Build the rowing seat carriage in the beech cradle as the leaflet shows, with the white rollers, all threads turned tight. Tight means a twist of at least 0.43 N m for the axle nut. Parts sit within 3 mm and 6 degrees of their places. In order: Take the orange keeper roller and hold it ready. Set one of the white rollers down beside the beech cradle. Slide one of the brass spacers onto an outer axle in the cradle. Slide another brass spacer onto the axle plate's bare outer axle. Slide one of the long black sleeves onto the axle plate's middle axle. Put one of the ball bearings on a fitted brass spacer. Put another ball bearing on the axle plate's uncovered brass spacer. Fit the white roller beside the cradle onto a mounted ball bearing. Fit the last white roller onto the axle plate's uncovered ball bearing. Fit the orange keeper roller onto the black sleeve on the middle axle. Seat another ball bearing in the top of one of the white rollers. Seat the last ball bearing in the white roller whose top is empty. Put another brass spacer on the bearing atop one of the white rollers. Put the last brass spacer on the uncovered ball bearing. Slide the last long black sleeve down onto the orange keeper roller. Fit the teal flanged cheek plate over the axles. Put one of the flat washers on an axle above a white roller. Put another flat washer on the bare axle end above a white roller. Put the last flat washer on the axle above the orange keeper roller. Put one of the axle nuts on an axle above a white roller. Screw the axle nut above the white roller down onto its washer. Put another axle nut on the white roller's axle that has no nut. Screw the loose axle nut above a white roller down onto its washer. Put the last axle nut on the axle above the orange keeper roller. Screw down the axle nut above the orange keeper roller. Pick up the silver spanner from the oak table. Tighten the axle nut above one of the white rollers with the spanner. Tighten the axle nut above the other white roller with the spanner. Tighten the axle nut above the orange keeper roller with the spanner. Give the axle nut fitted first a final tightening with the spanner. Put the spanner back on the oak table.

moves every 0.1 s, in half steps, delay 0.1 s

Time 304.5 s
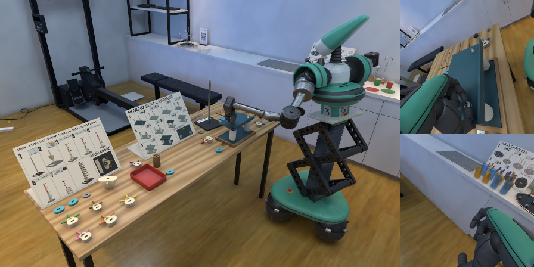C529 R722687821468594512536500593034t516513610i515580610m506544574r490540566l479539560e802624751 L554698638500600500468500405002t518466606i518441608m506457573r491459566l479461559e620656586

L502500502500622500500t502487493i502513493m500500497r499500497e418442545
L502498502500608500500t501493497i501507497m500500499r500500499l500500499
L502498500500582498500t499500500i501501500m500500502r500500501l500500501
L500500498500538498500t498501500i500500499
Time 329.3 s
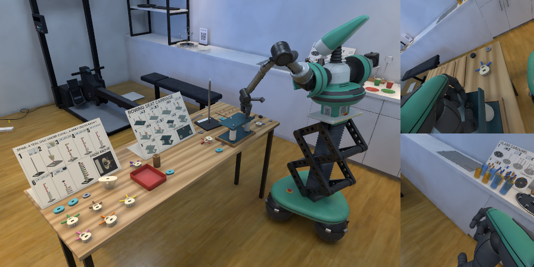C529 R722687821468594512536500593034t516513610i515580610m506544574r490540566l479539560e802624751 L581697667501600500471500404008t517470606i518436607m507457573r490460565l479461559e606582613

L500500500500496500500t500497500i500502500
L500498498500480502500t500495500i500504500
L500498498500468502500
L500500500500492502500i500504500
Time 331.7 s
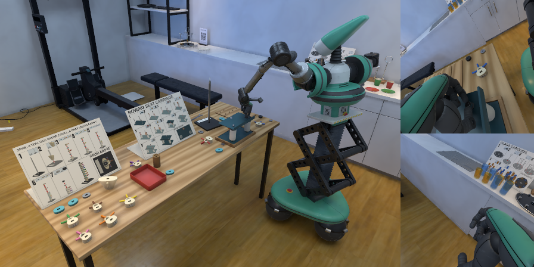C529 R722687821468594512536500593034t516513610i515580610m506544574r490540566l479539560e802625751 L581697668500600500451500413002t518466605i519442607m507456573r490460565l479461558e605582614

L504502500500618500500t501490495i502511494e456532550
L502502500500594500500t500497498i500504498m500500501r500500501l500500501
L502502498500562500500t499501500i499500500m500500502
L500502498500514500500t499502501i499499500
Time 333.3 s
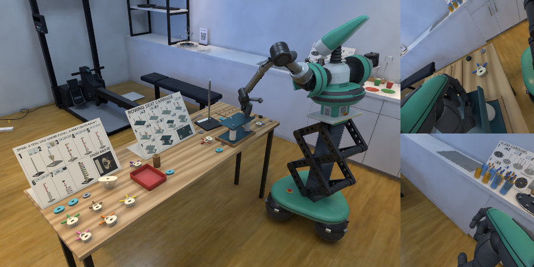C529 R722687821468594512536500593034t516513610i515580610m506544574r490540566l479539560e802625751 L581697668499600501442500419001t518465606i520441607m506456571r490460563l479461557e602584616

L504502502500618500500t501487493i501512493r500500498
L502502500500596500500t500496498i500504498m500500501r500500501l500500501e467526541
L502502500500562500500t500501500i501500500
L500502500500514500500t500502500i501499499
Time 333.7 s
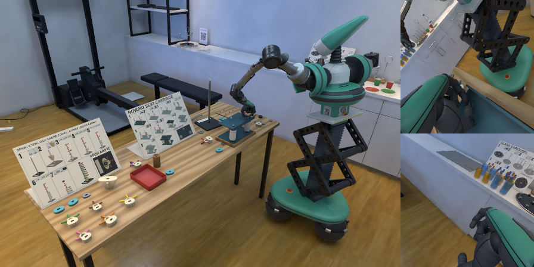C529 R722687821468594512536500593034t516513610i515580610m506544574r490540566l479539560e802625751 L582697668500600501405500469001t518464606i518441607m506456570r490460562l479461556e596588623

L498502500500470500500t500503501i500498500m500500501l500500501
L498500498500426500500t500503500i500497500
L498500498500394500500
L498498496500380500500
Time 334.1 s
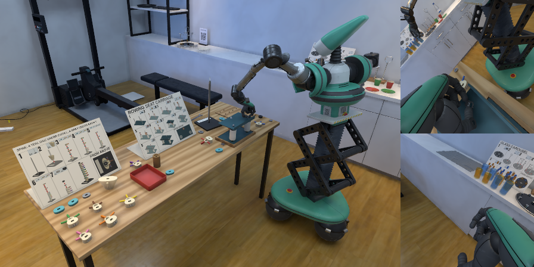C529 R722687821468594512535500594034t516513610i515580610m506544574r490540566l479539560e802625751 L581698668500600500425500434005t518468606i519438607m506456571r490460563l479461557e600586619

L498498496500382500500t499497501i499502501m500500503r500500503l500500502
L500498496502404500500t499498500i499502500
L500500496502436500500t500492497i500507497m501500500r500499500l501500500
L500500500500486500500t500501500i500501500m500500501r500500501l500500501
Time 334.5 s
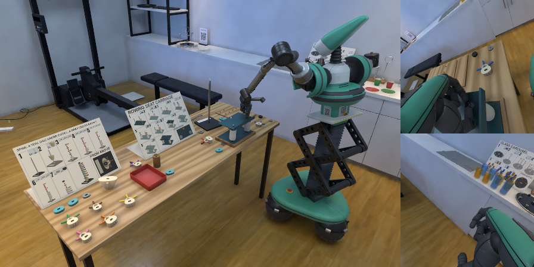C529 R722687821468594512535500593034t516513610i515580610m506544574r490540566l479539560e802625751 L581698667500600501483501401002t517465606i518440607m506457574r490460566l479461559e608581611

L500500502500532500500t501497498i501504498m500500499r500500499l500500499
L502500504500576500500i501504498m500500498r500500498l500500498
L502502504500606502500t500497499i500503499
L502502504500620500500m500500498
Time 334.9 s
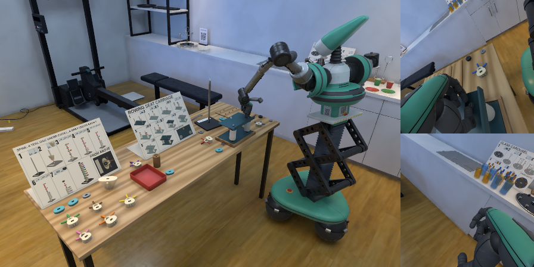C529 R722687821468594512536500593034t516513610i515580610m506544574r490540566l479539560e802625751 L581697668499600501442500418002t518466605i519442606m507456571r490460564l479461557e602584616

L502500502500618500500i500502500
L502502500498596500500t500499500i500501500m500500501
L500502500498564500500t500501500i500499500r500500501l500500501e479514531
L500502500500514500500t500502500
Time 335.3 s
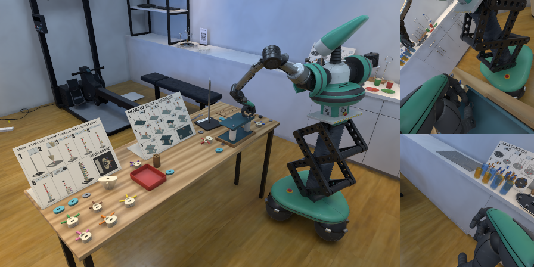C529 R722687821468594512536500593034t516513610i515580610m506544574r490540566l479539560e802625751 L582697668500600500404500472002t518466606i518441607m507457572r490460563l479461557e596589624

L498502500500470500500t500503500i500498500
L498500498500426500500t500503500i500497500
L496498498500396500500
L498498496502380500500
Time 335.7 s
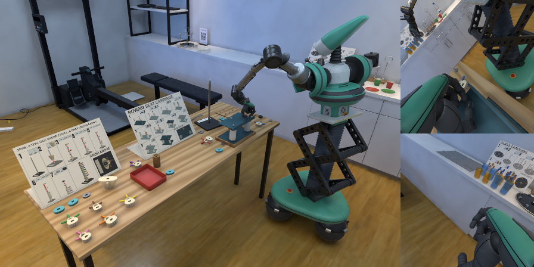C529 R722687821468594512535500594034t516513610i515580610m506544574r490540566l479539560e802625751 L581698668500600500418500442006t518469606i518439607m507456572r490460564l478461558e597588621

L500500496502380500500t499498501i499502501m500500502r500500502l501500502
L500500496500404500500t499496501i500504501
L500500496500438500500
L500500498500486500500t500499499i500501499
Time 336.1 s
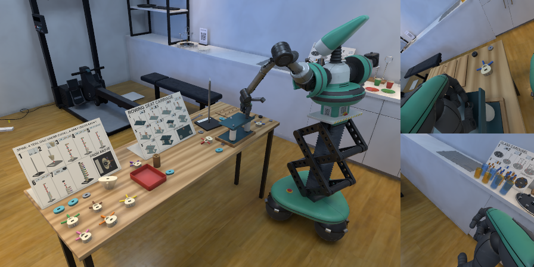C529 R722687821468594512535500593034t516513610i515580610m506544574r490540566l479539560e802625751 L581698667500600500479500402003t517467607i518440608m507457574r490460566l479461559e606582612

L500500502500530500500t501494496i501506496m500500498r500500498l500500498
L500500504500576500500t502488493i503512493m500500497r500500497
L502500504500606500500t502485492i503514492m500500497l501500497
L502500504500620500500i502512493m500500497r500500497l501500497
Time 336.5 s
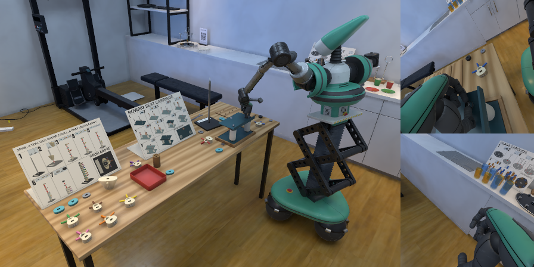C529 R722687821468594512536500593034t516513610i515580610m506544574r490540566l479539560e802625751 L581698668500600500442500418001t517465606i520442607m507457571r490460564l479461557e602584616

L504500502500618500500t502489494i501511494l500500498
L502500500500596500500t500496498i501504498m500500501r500500501l500500501e467526539
L502500500500564500500t500501500i500499500
L500500498500514500500t500502501
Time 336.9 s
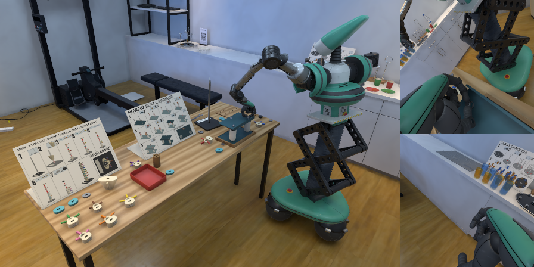C529 R722687821468594512536500593034t516513610i515580610m506544574r490540566l479539560e802625751 L582698668500600500405500469001t517465605i521441607m507457570r490460563l479461557e596589622

L498500498500468500500t500503502i500498500l500500501
L498500498500424500500t500504501i500497500
L498500498500394500500t500503500
L498498498500380500500t500501499
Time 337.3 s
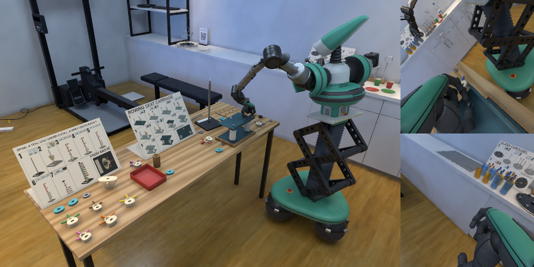C529 R722687821468594512535500594034t516513610i515580610m506544574r490540566l479539560e802625751 L581698668500600500425500434006t517469607i520438607m507457571r490460564l479461558e599586619

L498498496500384500500t500501499i499498500m500500501r500500501l500500501
L500498496500424500500t500501500i498498500m500500502
Lm500500502r500500502l500500501
Lm500500502
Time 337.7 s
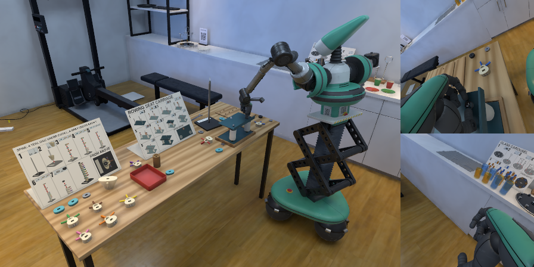C529 R722687821468594512536500593034t516513610i515580610m506544574r490540566l479539560e802625751 L581698667500600500471500404008t517470606i519436607m507457573r490460565l479461559e606582613

Li499500500l500500501
L500500500500496500500t500498500i499502500
L500500498500478500500t500495500i500504500
L500500498500468500500i500504500
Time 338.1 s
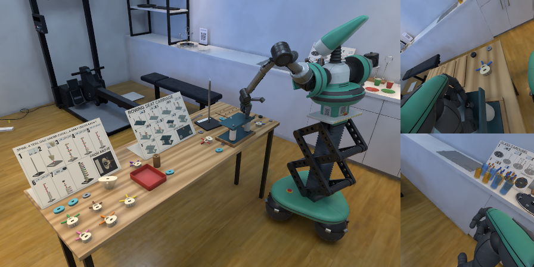C529 R722687821468594512536500593034t516513610i515580610m506544574r490540566l479539560e802625751 L581698667500600500476500403006t517468606i518437607m507457574r490460566l478461560e607582612

L500500500502492500500i500504500
L500500502502530500500t500499500
L500500504500574502500t501498498i501504498m500500499r500500499l501500499
L502500504500606502500t501491494i502510494m500500497r500500497l501500497
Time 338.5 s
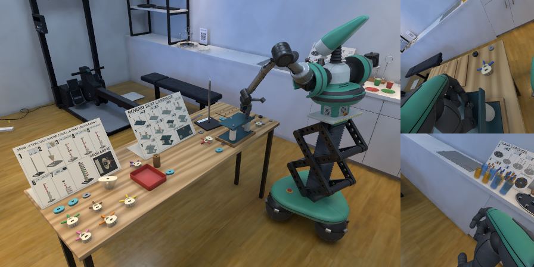C529 R722687821468594512535500593034t516513610i515580610m506544574r490540566l479539560e802625751 L581698667499600501460500408002t518466606i518441608m507457574r490460566l479461560e605583613

L502500504500620500500t502484490i503515490
L502500502498618498500t501488494i502511494l500500499
L502500500498596500500t501496498i501503498m500500501r500500501l500500501e466526543
L500500500500564500500t500501500i499499500m500500502r500500502l500500502
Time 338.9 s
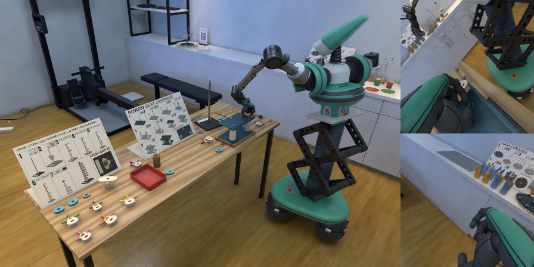C529 R722687821468594512536500593034t516513610i515580610m506544574r490540566l479539560e802625751 L582698668500600500407500463001t517465606i518441607m507457571r491460563l479461557e596589622

L500500500500514500500t501502501i500498500
L498500498500468500500t500504502i499498500
L498500498500426500500t500504501i499497500
L498500498500396500500t500502499i500498500
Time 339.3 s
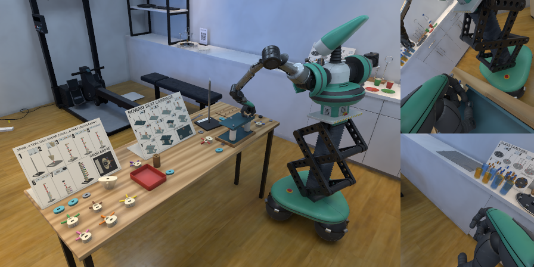C529 R722687821468594512535500594034t516513610i515580610m506544574r490540566l479539560e802625751 L581698668500600500413500450006t518468607i518439607m507457573r491460565l479461559e597588621

L500500498500380500500t500500499
L498498496500380500500t500497500i500502501m499500501r499500501l500500501
L500498494500404500500t500496501i500504501
L500500496500438500500t500498500i500500501
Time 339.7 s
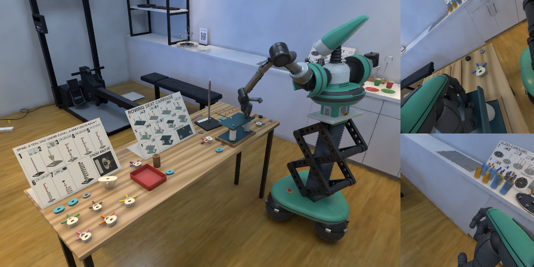C529 R722687821468594512535500593034t516513610i515580610m506544574r490540566l479539560e802625751 L581698667500600500474500403004t518467606i518439608m506457574r490460566l479461560e606582612

L500500500502486500500t500495498i501504498m500500499r500499499l500500499
L500500502502532500500t501489494i502510494m500500497r500500497l500500497
L500500504500576502500t502484490i503516490l501500497
L502500504500606502500t502483490m500500497r500500497
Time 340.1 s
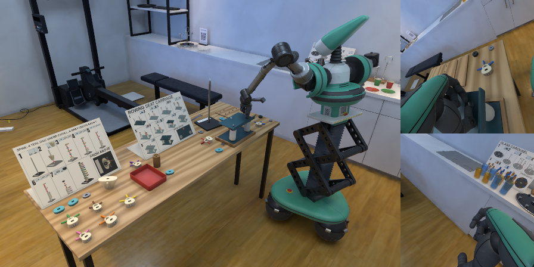C529 R722687821468594512536500593034t516513610i515580610m506544574r490540566l479539560e802625751 L581698667500600501460500408001t518465606i519441607m506457571r490460564l479461557e605583613

L502500504500620500500m500500497r500500497l501499497
L502500504498620500500t501488493i501511494r500500498l500500498
L502500502498596500500t500496498i500504498m500500501r500500501l500500501e465526541
L502500502500564500500t500501500i501500500
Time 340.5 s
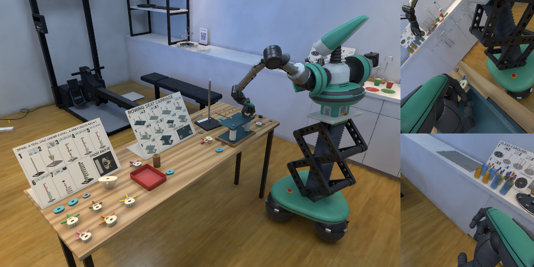C529 R722687821468594512536500593034t516513610i515580610m506544574r490540566l479539560e802625751 L582698668499600500407500463001t518465606i518441607m506457569r490460562l479461555e596589622

L500500500500516500500t500502501i501499500
L498502500500470500500t500503502i500498500
L498500498500424500500t500503501i500497500
L498500498500394500500t500502499
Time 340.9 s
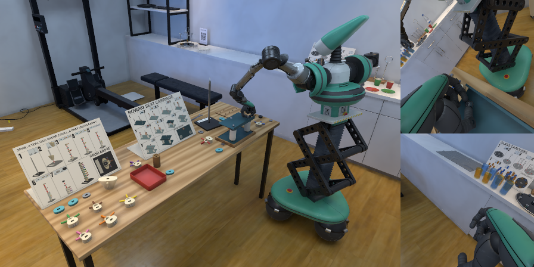C529 R722687821468594512535500593034t516513610i515580610m506544574r490540566l479539560e802624751 L581698668499600500413500450004t518467607i519439607m506457571r490460563l479461557e597588621

L498498496500380500500
L498498496502382500500t499496500i499502501m500500504r500500503l500500503
L500498494502404500500t499498500i499501500l500500502
L500500496500438500500t500492497i500507497m500500501r500499500l501500500
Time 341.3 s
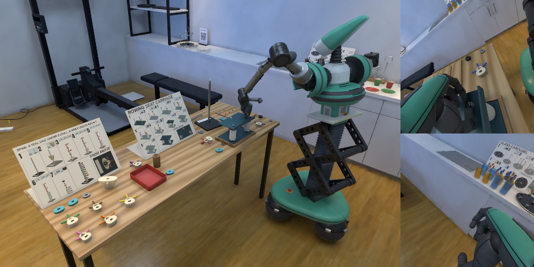C529 R722687821468594512535500593034t516513610i515580610m506544574r490540566l479539560e802624751 L581698667500600501474500403003t517466607i518439608m506457573r490460566l478461559e606582611

L502500500500486500500t502486492i502512492m500500497r500500497l501500497
L500500502500532500500t503482489i504516490r500500497
L502500504500576500500i503515491m500500497r500500497l501500497
L502500506500606500500t502482490i503516491m500500497r500500497
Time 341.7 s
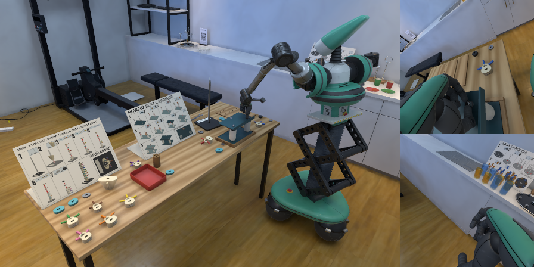C529 R722687821468594512536500593034t516513610i515580610m506544574r490540566l479539560e802624751 L581698667500600500469500405000t518464606i518440607m506457571r490460563l479461556e606582611

L504500506500620500500t501483490m500500497l500500498
L506500504500620500500t501487493i502512494
L504502500500596500500t501496497i500504497m500500501r500500501l500500501e467526541
L502502498500564500500t501501499i498499499m500500502
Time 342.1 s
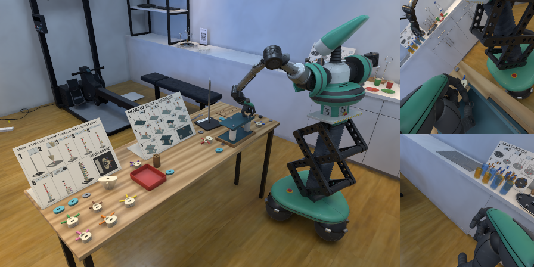C529 R722687821468594512536500593034t516513610i515580610m506544574r490540566l479539560e802625751 L581698668500600501407500463000t518464606i521441607m506457568r490460560l479461554e596589622

L502502498498516500500t501502500i498498499
L500500498500470500500t501503502i499498500
L498500498500426500500t500503500i499497500
L498500498500396500500t500502500
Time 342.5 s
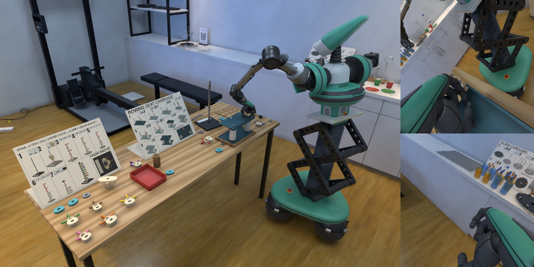C529 R722687821468594512535500594034t516513610i515580610m506544574r490540566l479539560e802625751 L581698668500600500409500458003t519466607i519439607m506457570r490460562l479461556e596589622

L498498498500380500500t499502500i499499501m500500502r500500501l500500501
L498498496502380500500t499497500i500502501m500500505r500500504l500500504
L500500494502404500500i500504501
L500500496500438500500t500498500i501505500
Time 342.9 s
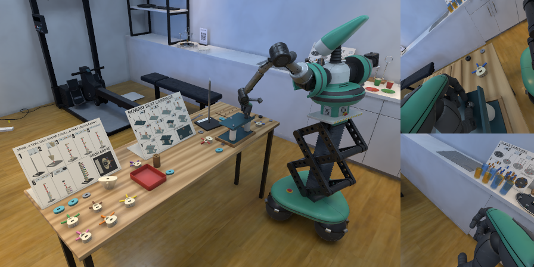C529 R722687821468594512535500593034t516513610i515580610m506544574r490540566l479539560e802625751 L581698667500600501474501403003t517466606i518438608m506457574r490460565l479461559e606582611

L500500500500486500500t501497498i501503498m500499500r500499500
L500500502500532500500t501491495i501508495m500500497r500499498l500500498
L500500504500576502500t502484491i503513491r500500497
L502500504500606502500t502484491m500500497r500500497l501500497
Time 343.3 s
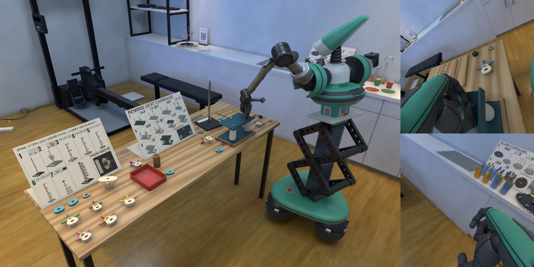C529 R722687821468594512536500593034t516513610i515580610m506544574r490540566l479539560e802625751 L581698667499600501460500408001t518465606i519441607m506457572r490460564l478461558e605583613

L504500504500620500500t502483491i502514492m500500497r500500497l501499497
L506500502498618498500t501487493i497511494l501500498
L504500500498596500500t501496498i498505498m500500501r500500501l500500501
L500500502500564500500t501501500i503500500
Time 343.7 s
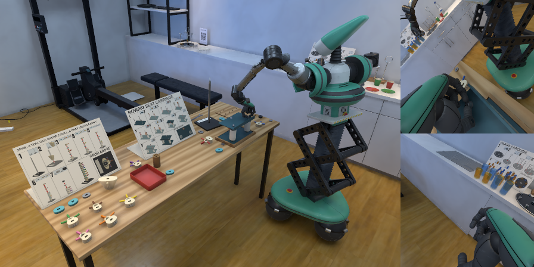C529 R722687821468594512536500593034t516513610i515580610m506544574r490540566l479539560e802625751 L582698668500600500407500463000t517464606i521441607m506457569r491460561l479460556e596589622

L500502500500514500500t501502500i502499500
L498502498500468500500t501503500i501498499l500500501
L498500498500424500500t500503500i501497500
L498498498500396500500t500503500i500497500m500500501
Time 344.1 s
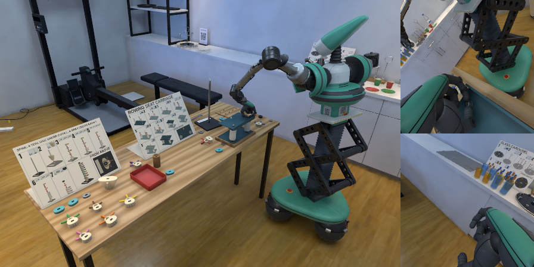C529 R722687821468594512535500593034t516513610i515580610m506544574r490540566l479539560e802625751 L581698668500600500413500450004t518467606i523439607m506457571r490460563l479460558e597589620

L498498498502380500500i499498500r500500501
L498500496502382500500t499497501i495501501m500500503r500500503l500501502
L500500494500404500500i495503501
L500500496500436500500i497504501
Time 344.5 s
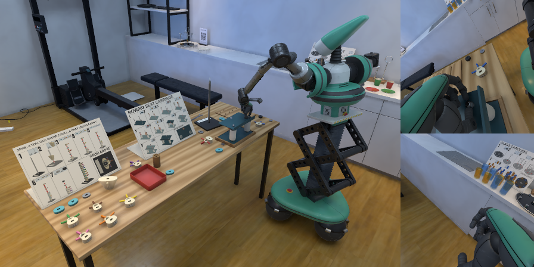C529 R722687821468594512535500593034t516513610i515580610m506544574r490540566l479539560e802625751 L581698667500600500467500406005t518467607i520438607m506457573r491460565l479461559e604584613

L500500500500486500500t500500499i499501499
L500500502500532500500t501494496i501506496m500500498r500500498l500499498
L500500504500576500500t502487492i503512492m500500497r500500497l501500497
L502500504500606502500t502483490i503514491m500500497l501499497
